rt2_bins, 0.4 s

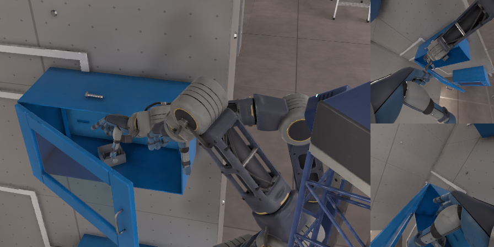R 581 321 1490, 28 48 -83, 92 11 37, 61, tips 13 -10 103, 13 89 104, 5 36 62, -9 34 55. L 262 289 1649, 0 0 -100, -100 0 0, 81, tips 13 10 103, 18 -89 104, 3 -89 105, -11 -90 102. Camera -332 642 2234, 68 -44 -59, -54 -84 0

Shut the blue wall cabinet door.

0 106 181 150 111 96 172 64 128 128 128 128 128 128 128 128 128 128 128 128 128 128 128 128 128 128 0 128 128 128 128 128 128 128 128 128 128 128 128
